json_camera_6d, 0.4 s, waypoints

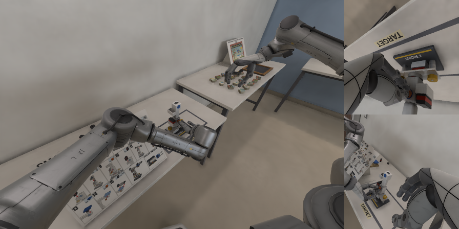R 306 -156 604, -23 82 53, -93 -34 12, 38, tips 14 23 134, 25 78 135, 7 77 136, -11 43 72. L 54 49 726, -63 -47 62, -48 -40 -78, 0, tips 18 -44 134, 26 -55 136, 6 -59 136, -11 -44 70. Base. Camera 633, 0 -75 -66
{"right": {"position": [0.306, -0.156, 0.604], "rotation": [-0.276, 0.465, -0.841, -0.933, -0.338, 0.120], "gripper": 0.038, "thumb": [0.014, 0.023, 0.134], "index": [0.025, 0.078, 0.135], "middle": [0.007, 0.077, 0.136], "ring": [-0.011, 0.043, 0.072]}, "left": {"position": [0.054, 0.049, 0.726], "rotation": [-0.618, 0.786, -0.023, -0.476, -0.398, -0.784], "gripper": 0.000, "thumb": [0.018, -0.044, 0.134], "index": [0.026, -0.055, 0.136], "middle": [0.006, -0.059, 0.136], "ring": [-0.011, -0.044, 0.070]}, "base": [0.000, 0.000, 0.000]}

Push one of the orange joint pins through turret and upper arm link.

{"right": {"position": [0.306, -0.156, 0.604], "rotation": [-0.279, 0.469, -0.838, -0.934, -0.337, 0.122], "gripper": 0.038, "thumb": [0.014, 0.022, 0.134], "index": [0.025, 0.078, 0.135], "middle": [0.007, 0.078, 0.136], "ring": [-0.011, 0.043, 0.071]}, "left": {"position": [0.053, 0.049, 0.726], "rotation": [-0.617, 0.786, -0.024, -0.475, -0.397, -0.785], "gripper": 0.002, "thumb": [0.017, -0.041, 0.135], "index": [0.026, -0.063, 0.137], "middle": [0.007, -0.060, 0.136], "ring": [-0.011, -0.044, 0.071]}, "base": [0.000, 0.000, 0.000]}
